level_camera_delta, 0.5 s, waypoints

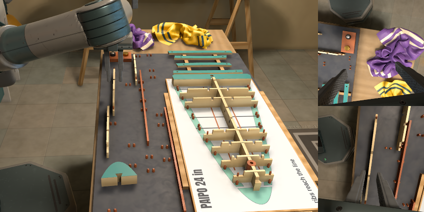R -131 650 1132, 1 100 0, 100 -1 7, 30. L -106 514 1565, 0 100 0, -38 0 92, 128. Base. Camera 1620, 2 56 83, 100 -4 0

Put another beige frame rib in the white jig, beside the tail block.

R494509501500498502500 L501500500500500500500 B500500500
